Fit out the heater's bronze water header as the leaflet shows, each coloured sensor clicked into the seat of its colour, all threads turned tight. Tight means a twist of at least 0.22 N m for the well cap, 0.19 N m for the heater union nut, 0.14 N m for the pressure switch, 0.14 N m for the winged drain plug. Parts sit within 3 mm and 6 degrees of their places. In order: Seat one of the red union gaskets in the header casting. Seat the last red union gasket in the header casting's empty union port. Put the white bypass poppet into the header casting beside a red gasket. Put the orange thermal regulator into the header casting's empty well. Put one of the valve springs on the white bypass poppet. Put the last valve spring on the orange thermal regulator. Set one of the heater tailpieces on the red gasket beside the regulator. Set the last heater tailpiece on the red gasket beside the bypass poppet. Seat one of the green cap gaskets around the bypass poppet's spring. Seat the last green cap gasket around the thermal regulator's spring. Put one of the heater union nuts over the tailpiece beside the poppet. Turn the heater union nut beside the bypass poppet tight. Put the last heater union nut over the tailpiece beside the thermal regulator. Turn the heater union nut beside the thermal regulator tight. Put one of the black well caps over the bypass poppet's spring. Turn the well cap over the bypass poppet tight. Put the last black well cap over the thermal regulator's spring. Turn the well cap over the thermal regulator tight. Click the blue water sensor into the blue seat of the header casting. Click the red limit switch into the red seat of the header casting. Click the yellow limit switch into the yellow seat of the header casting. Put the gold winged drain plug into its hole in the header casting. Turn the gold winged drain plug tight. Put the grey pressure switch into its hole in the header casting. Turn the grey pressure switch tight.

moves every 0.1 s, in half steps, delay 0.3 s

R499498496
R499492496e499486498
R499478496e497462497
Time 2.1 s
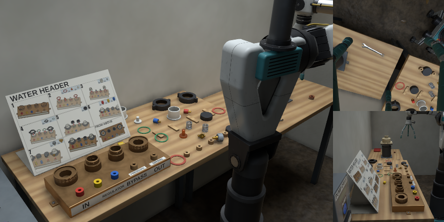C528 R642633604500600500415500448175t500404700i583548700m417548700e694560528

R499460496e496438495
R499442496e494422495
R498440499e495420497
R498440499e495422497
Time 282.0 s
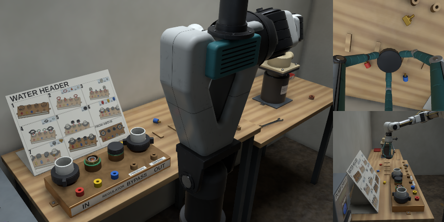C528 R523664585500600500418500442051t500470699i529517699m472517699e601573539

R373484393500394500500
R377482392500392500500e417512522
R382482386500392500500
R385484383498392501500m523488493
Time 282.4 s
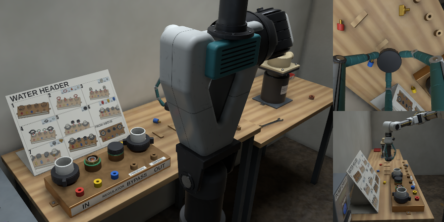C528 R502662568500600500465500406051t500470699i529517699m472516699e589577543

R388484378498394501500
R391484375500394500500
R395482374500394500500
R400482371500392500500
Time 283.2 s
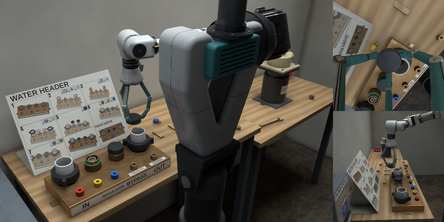C528 R466657530500600500576500435051t500470699i529517699m472517699e555581546

R407498367498396501500
R411506372500400500500
R422520389500410500500
R439538412500428500500
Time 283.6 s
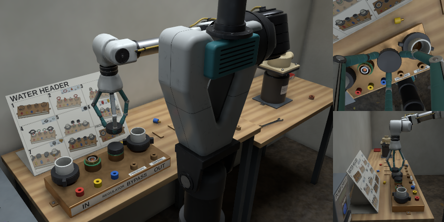C528 R450656509501600500599499489051t500470699i529517699m472517699e534580543

R459550439499452502500
R480554466499474502500
R492542486
R500526494
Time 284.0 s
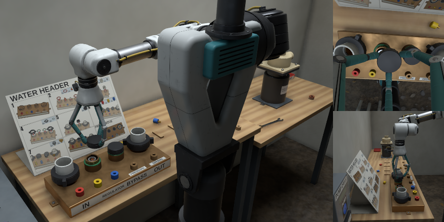C528 R439661493501600500595499532051t500470699i529517699m472517699e519582536

hold
hold
R499498498
hold
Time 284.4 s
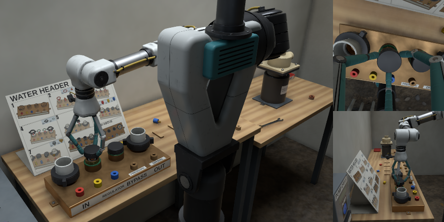C528 R438667492500600500593500537051t500470699i529517699m472517699e518585535

R499498498502500499500
hold
R499502496
R496512495504500499500
R494520495
R494526495
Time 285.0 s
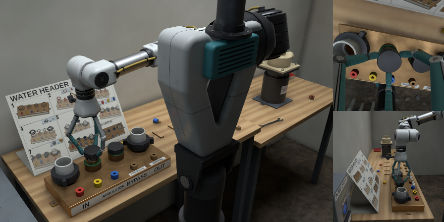C528 R438667492500600500593500537051t500470699i529517699m472517699e518585535

R497520497
hold
R501504498
hold
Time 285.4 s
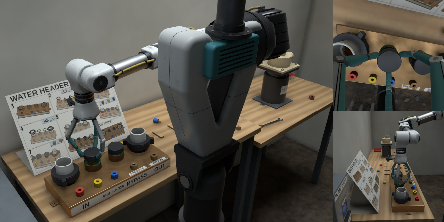C528 R437670492501600502593499537051t500470699i529517699m472517699e517587533

hold
hold
R499500498502546499500t500515497m522489494
R498500501502590499500
R498500501501628502500t500514497i480489494m520489495
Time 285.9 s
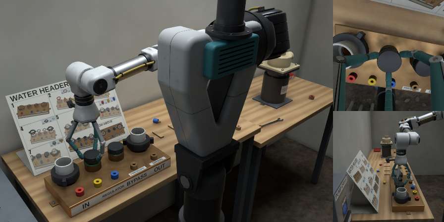C528 R437671491501600502593499537051t500470699i529517699m472517699e517587533

R499500502501640502500t500513497m519489495
R501500502501646502500
R501500502502646499500
R501500502502646499500i481489495m519489495
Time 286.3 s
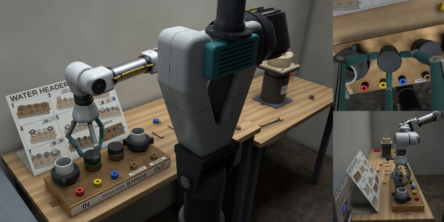C528 R437671492501600501598499480052t500470699i529518699m473517699e518592532

R502500499502646499500
R502500499501646502500
R504500499501648502500
R504500499501648502500
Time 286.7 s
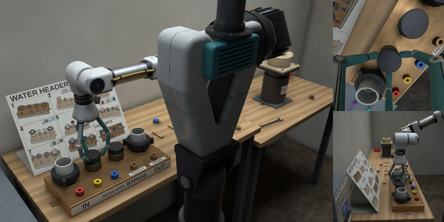C528 R437671492502600500553499415052t500470699i529518699m472517699e520599529

R504500499502648499500
R503500497502646499500
R503500497500646500500e511534480
R503500497500646500500e511524486
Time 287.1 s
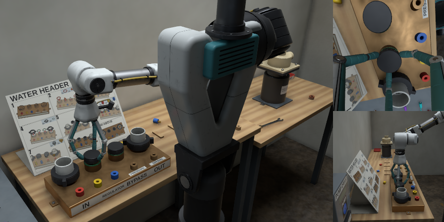C528 R438671492501600499484499401052t500470699i529518699m472517699e522605526

R503500495500646500500e507512494
R503500495500646500500e506514492
R503500495502646499500e504504499
R502500493502648499500e503506497
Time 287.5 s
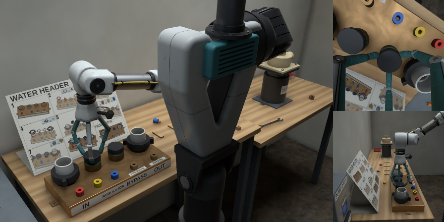C528 R438671492500600499412499453052t500470699i529518699m472517699e524613522

R500500494500648500500t500512498m518489496e501502498
R500500494501648502500e501504498
R498500494501646502500e500502500
R498500494501646502500e498498501
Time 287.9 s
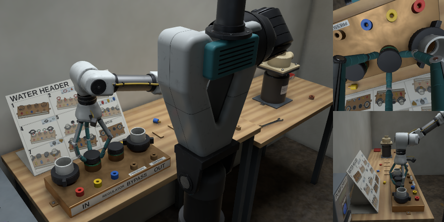C528 R438671492499600500405499533052t500470699i529518699m473517699e525614521

R498500494500646500500e496498499
R496500495500646500500e496496499
R496500495500640500500e494494502
R497500497501602502500
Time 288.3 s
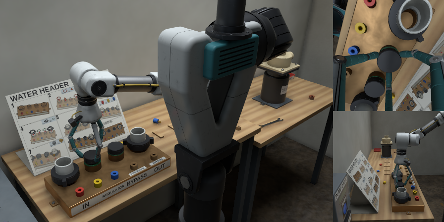C528 R438672491498600501459499591052t500469699i529517699m472517700e524614521

R499500496502558501500
hold
hold
R499500498500502500500m517488495
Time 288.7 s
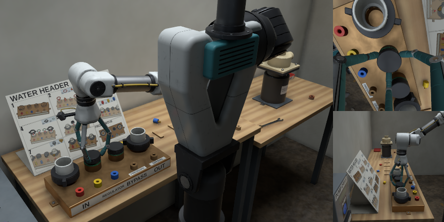C528 R438672491499600502520498598052t500469699i529517699m473517700e523613521

hold
Rt500506499i490495498m509494498
R499498496t500501500i500500501m500501500
R499496498t500499500i501500500m499501500
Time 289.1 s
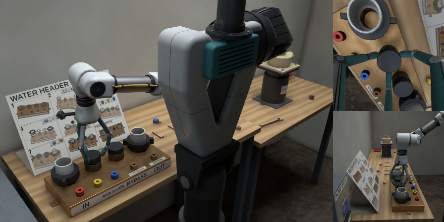C528 R438672491499600502524498597052t500469699i529517699m472517699e523613521

R498496501498498499500t500498500i501501500m499501500
R499496502497474497500t500498500i501501499m499501500
R499498502497430497500t500497500i502501500m498501500e495466526
R498498501499390498500t500497500m497502500
R500498500500366500500i501500500m498501500
R499498498500356500500t500498500i499500500m498501500
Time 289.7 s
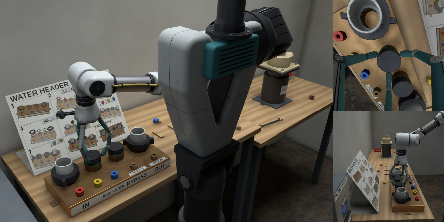C528 R438671492500600501517499599057t500466699i532519699m470518700e523612522

R501498498499354498500i499500500m499500500e492446531
R499498498499354498500
R499498498499354498500i501500500
R499498496499352498500m500499500
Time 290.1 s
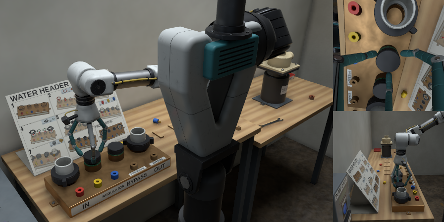C528 R438672492500600501447499585062t500463699i532519699m468520700e522604527

R501498496499352498500e492452521
R501498496499352498500
R499498498499352498500
R499498498499352498500
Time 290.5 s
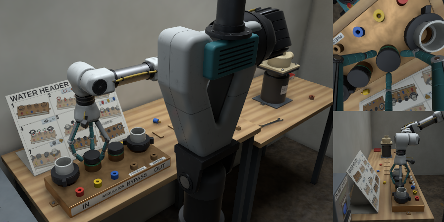C528 R438671492500600501402500519063t500463699i533519699m467519700e520596531

R499498498499352498500e492454515
R501498498499352498500
R499498498499354498500
R499498496499354498500
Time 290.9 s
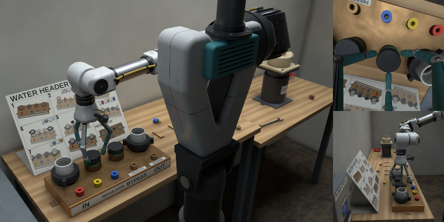C528 R438672492500600501414501449062t500463699i533519699m467519700e518590533

R499498498499352498500
R499498498499352498500e490460507
R501498498499352498500
R499498498500352500500
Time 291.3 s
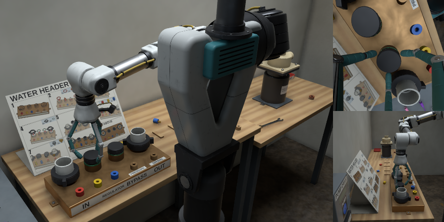C528 R438672492500600501489501401062t500463699i533519699m467519700e516582535

R501498496498352499500
R501498496499352498500
R499498498499352498500e490464503
R499498498500378500500
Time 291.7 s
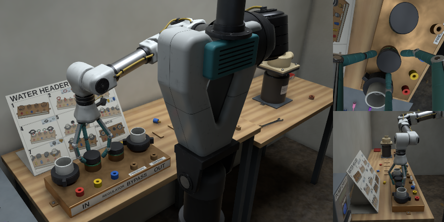C528 R438672492500600501557501418062t500463699i533519699m467519700e515577535

R499498498500422500500
hold
hold
R501498498500496500500
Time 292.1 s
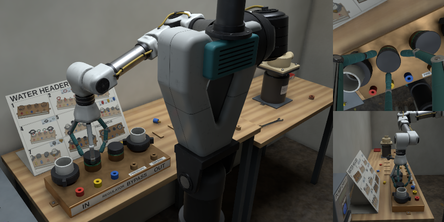C528 R438672492500600501600500491062t500463699i533519699m467519700e513571536

hold
hold
R499498496500504500500t500503500i498499500m502499500
R499498496500508500500t500505500i496498500m504497500
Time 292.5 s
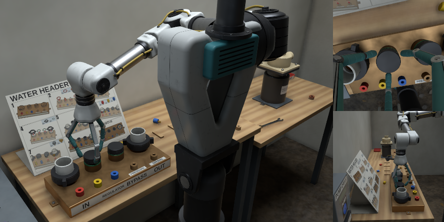C528 R438672492500600501600500501062t500463699i533519699m467519700e513571536

R499498496500512500500t500505500m504497500
R501498498500524500500t500505500i496497500m505497500
R501498498500562500500t500499500i496497500m500500499
R501498496500604500500t500501500i499500500m501499500
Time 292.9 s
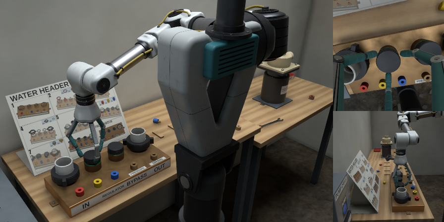C528 R438671492500600501600500498057t500466700i530518699m470517700e513571536

R501500496500636500500t500507498i493497498m508495498e510528499
R499498496500652500500t500514497i486494497m515490497
R499500496500656500500t500516496i482491495m518488495
R501498496502658499500
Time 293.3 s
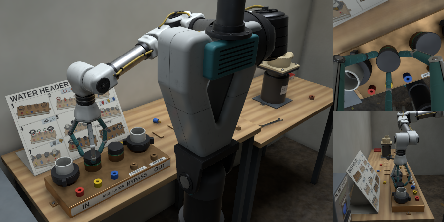C528 R438671492500600500596500471055t500466700i529516700m470518699e514573536

R501498496502658499500
R501498496500658500500m517488495e513536496
R501498496500658500500i483492496
R499498496500658500500
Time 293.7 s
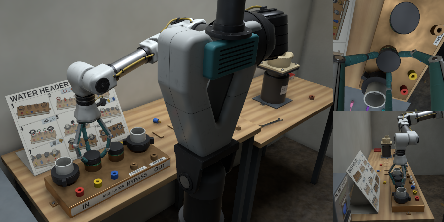C528 R438672492500600500541500409052t500468699i528516699m472517699e515579535

R499498496500660500500
R499498496500660500500
R499498498500660500500e514542490
R501498498500658500500
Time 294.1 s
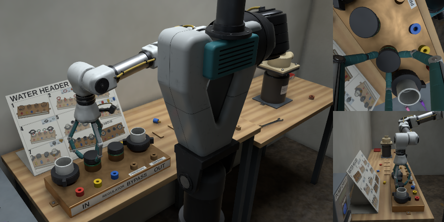C528 R438672492500600499447500415052t500468699i528516699m472517699e518587534

R499498498500658500500
R501498498500658500500
R499498496500658500500e513548480
R499498496500658500500m517487495
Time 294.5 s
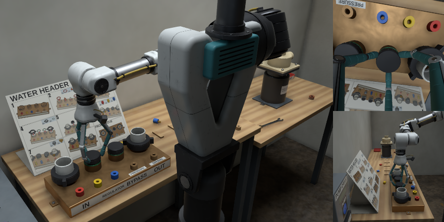C528 R438672492500600499403499477052t500468699i528516699m472517699e520592533

R499498496500658500500
R501498498500660500500e511552472
R501498498500660500500
R501498496500650500500
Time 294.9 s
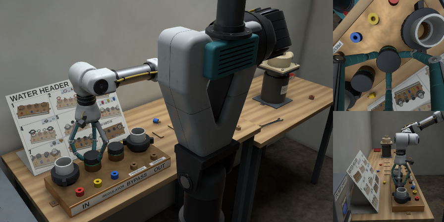C528 R438672492499600499421500561052t500468699i528516699m471517699e522600530

R501498496500610500500
hold
hold
hold
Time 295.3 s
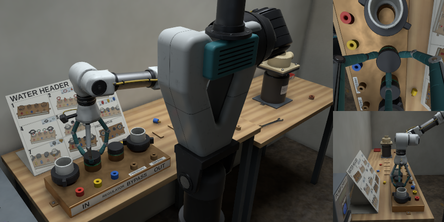C528 R438672492499600500505500600052t500468699i528516699m471517699e524611523

hold
hold
Rt500507499i491495498m509493498
R501496498499500498500t500499500i499500500m500500501
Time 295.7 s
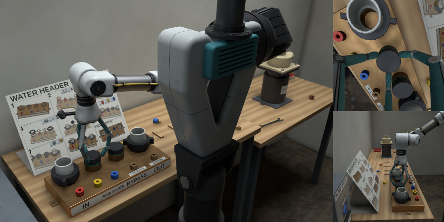C528 R438672492499600500523500597052t500468699i528516699m471517699e524612522

Ri501500500m499500500
R501496498499494498500t500499500i501501500m498501500
R501498498499456498500t500498500i501501500
R499498498499410498500t500497500i501501500m498501500e493462525
R499500498500374500500i502501500m498501500
R499498498500360500500
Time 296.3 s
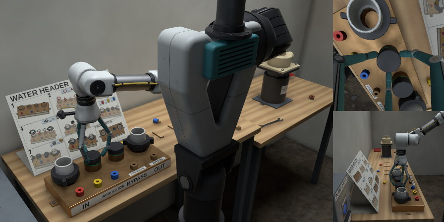C528 R438672492500600500521500598056t500466699i531518700m470518700e523612522

R501498498500354500500e492446531
R501498498500354500500t500499500
R499498498499352498500
R499500496499352498500
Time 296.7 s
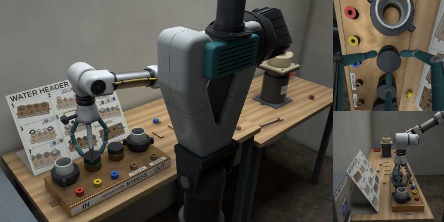C528 R438672492500600500456500590061t500464699i532519700m468519700e522604527

R499498498498352499500e490450522
R499498496498352501500
R499496498498354501500
R501498498500354500500
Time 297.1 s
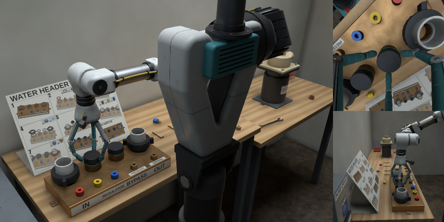C528 R438672492500600501408500539062t500463699i532519700m468519700e520598530

R501498498500352500500
R501498498500352500500e489454514
R499498498500352500500
R499498498499352498500
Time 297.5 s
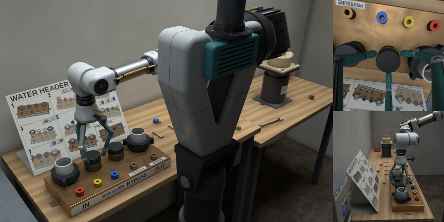C528 R438672492500600500414500450062t500463699i532519700m468519700e519589533

R499498496499352498500
R499498498499352498500
R499498496498352501500
R499498498498352501500e492462507
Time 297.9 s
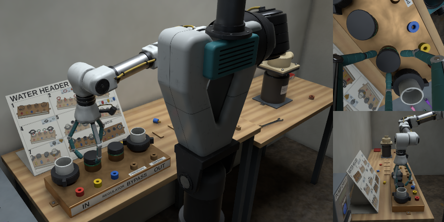C528 R438672492500600500479500402062t500463699i532519700m468519700e516582535

R501498496498352501500
R501498498500352500500
R501498498500352500500
R499498498500360500500
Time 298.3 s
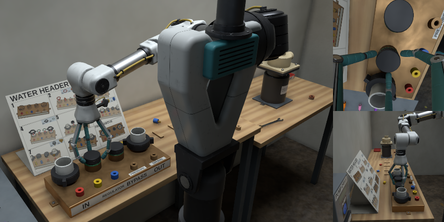C528 R438672492501600500558499418062t500463699i532519700m468519700e515576536

R499498498500398500500
hold
hold
R501498498500494500500
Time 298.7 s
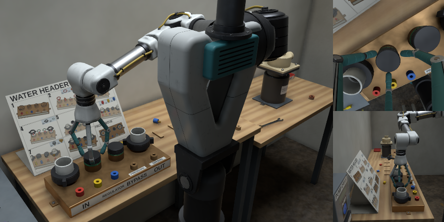C528 R438672492501600500597499476062t500463699i532519700m468519700e513573536

hold
hold
hold
hold
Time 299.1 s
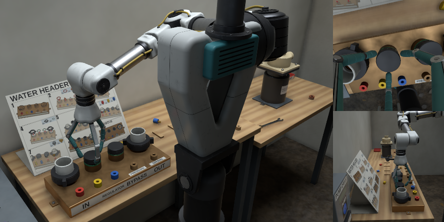C528 R438672492500600500600500501062t500463699i532519700m468519700e513571536

hold
hold
R499500498
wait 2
R501498496500502500500t500504501i496497500m504497500
R501498496500506500500
R501498496500512500500t500505500i496497500m505497500e500498500
R499498498500524500500t500500499i499500500m505497500
R499498498500562500500t500502500i499500500m501499500
